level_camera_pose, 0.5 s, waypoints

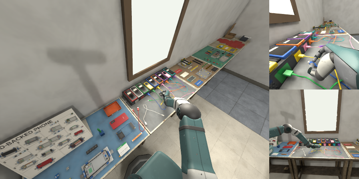R 300 798 625, -43 64 63, 82 -2 57, 2, tips 19 33 108, 18 54 110, 6 45 62. Base. Head 52 50. Camera 825, 0 77 64, 100 0 0
R575700406457564563582498557002t500500500i500500500m500500500 B500500500 E500500

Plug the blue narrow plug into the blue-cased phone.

R578707402458564565583498555001t501512493i504486490
